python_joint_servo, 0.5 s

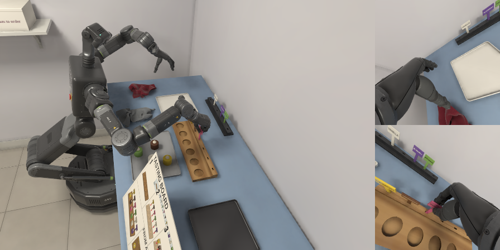R joints 76 80 -46 93 78 -69 18, 541 -496 916, 7 6 -100, 99 -10 6, 0, tips 13 38 124, 22 52 126, 5 52 126, -10 43 56, -22 42 51. L joints 123 17 -79 99 76 -98 80, 504 -9 1022, 0 0 -100, -100 0 0, 96, tips 15 12 123, 21 -106 124, 4 -106 125, -13 -107 122, -28 -104 102. Torso joints 157. Base. Camera 42 -1312 1770, 34 67 -66, 91 -40 7
right.servo_j([1.323, 1.402, -0.796, 1.629, 1.365, -1.209, 0.315])
right.gripper.move(0.000)
right.move_thumb(0.013, 0.038, 0.124)
right.move_index(0.022, 0.052, 0.126)
right.move_middle(0.005, 0.052, 0.126)
right.move_ring(-0.010, 0.043, 0.056)
right.move_little(-0.022, 0.042, 0.051)
left.servo_j([2.142, 0.296, -1.379, 1.734, 1.324, -1.717, 1.395])
left.gripper.move(0.096)
left.move_thumb(0.015, 0.012, 0.123)
left.move_index(0.021, -0.106, 0.124)
left.move_middle(0.004, -0.106, 0.125)
left.move_ring(-0.013, -0.107, 0.122)
left.move_little(-0.028, -0.104, 0.102)
torso.move(0.157)
base.move(0.000, 0.000, 0.000)

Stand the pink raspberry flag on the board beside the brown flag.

right.servo_j([1.317, 1.403, -0.798, 1.628, 1.365, -1.201, 0.314])
right.move_thumb(0.016, 0.057, 0.117)
right.move_index(0.020, 0.041, 0.122)
right.move_middle(0.005, 0.042, 0.120)
right.move_ring(-0.011, 0.042, 0.056)
